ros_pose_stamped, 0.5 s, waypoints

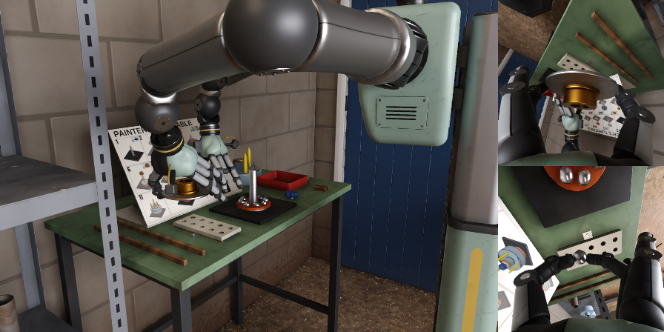R 548 45 103, -14 14 -98, -91 37 18, 15, tips 0 -18 129, 23 89 140, 0 15 131, -23 78 145. L 469 297 168, 17 -56 -81, 92 38 -7, 98, tips 0 59 145, 23 -82 144, 0 -57 147, -23 -82 144. Base. Camera -15 979 425, 42 -87 -24, -90 -43 -1
right_pose: {position: {x: 0.5480, y: 0.0453, z: 0.1027}, orientation: {x: 0.551, y: -0.828, z: -0.096, w: 0.021}}
right_gripper: {position: 0.0153}
right_thumb: {thumb_x: 0.0000, thumb_y: -0.0185, thumb_z: 0.1291}
right_index: {index_x: 0.0230, index_y: 0.0887, index_z: 0.1403}
right_middle: {middle_x: 0.0000, middle_y: 0.0146, middle_z: 0.1308}
right_ring: {ring_x: -0.0230, ring_y: 0.0780, ring_z: 0.1447}
left_pose: {position: {x: 0.4690, y: 0.2967, z: 0.1680}, orientation: {x: 0.521, y: 0.796, z: -0.197, w: 0.236}}
left_gripper: {position: 0.0982}
left_thumb: {thumb_x: 0.0000, thumb_y: 0.0591, thumb_z: 0.1454}
left_index: {index_x: 0.0230, index_y: -0.0821, index_z: 0.1437}
left_middle: {middle_x: 0.0000, middle_y: -0.0567, middle_z: 0.1470}
left_ring: {ring_x: -0.0230, ring_y: -0.0821, ring_z: 0.1437}
base: {forward: 0.0000, left: 0.0000, turn_left: 0.000}

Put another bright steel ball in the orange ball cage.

right_pose: {position: {x: 0.5263, y: -0.0445, z: 0.1556}, orientation: {x: 0.752, y: -0.637, z: -0.168, w: -0.005}}
right_gripper: {position: 0.0014}
right_thumb: {thumb_x: 0.0000, thumb_y: -0.0070, thumb_z: 0.1227}
right_index: {index_x: 0.0230, index_y: 0.0895, index_z: 0.1399}
right_middle: {middle_x: 0.0000, middle_y: -0.0036, middle_z: 0.1202}
right_ring: {ring_x: -0.0230, ring_y: 0.0771, ring_z: 0.1452}
left_pose: {position: {x: 0.4687, y: 0.2968, z: 0.1697}, orientation: {x: 0.521, y: 0.796, z: -0.197, w: 0.236}}
left_gripper: {position: 0.0832}
left_thumb: {thumb_x: 0.0000, thumb_y: 0.0357, thumb_z: 0.1456}
left_index: {index_x: 0.0230, index_y: -0.0826, index_z: 0.1435}
left_middle: {middle_x: 0.0000, middle_y: -0.0206, middle_z: 0.1442}
left_ring: {ring_x: -0.0230, ring_y: -0.0826, ring_z: 0.1435}
base: {forward: 0.0003, left: 0.0002, turn_left: 0.000}
